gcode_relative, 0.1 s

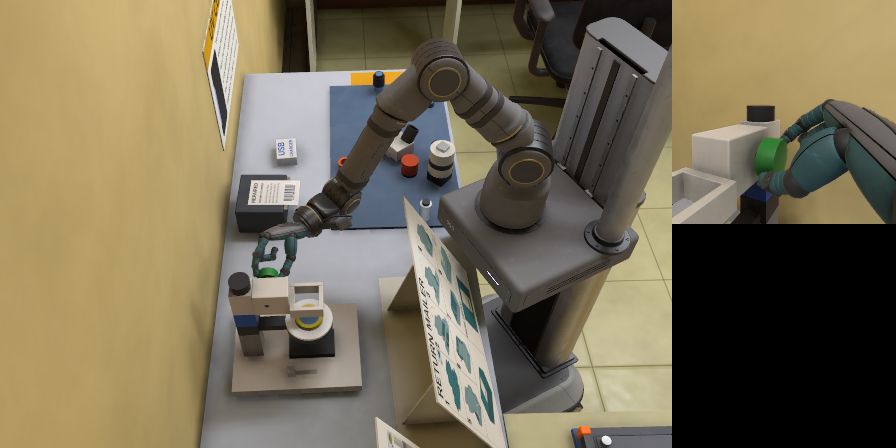R 594 -31 204, 61 62 -49, 78 -38 50, 21, tips 12 16 104, 13 61 105, 5 38 53. Base. Camera 792 703 1225, -27 -59 -76, -89 45 -3

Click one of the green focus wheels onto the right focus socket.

G91 G1 X1.1 Y1.6 Z-0.2 A0.0 B0.0 C0.0 S6.2
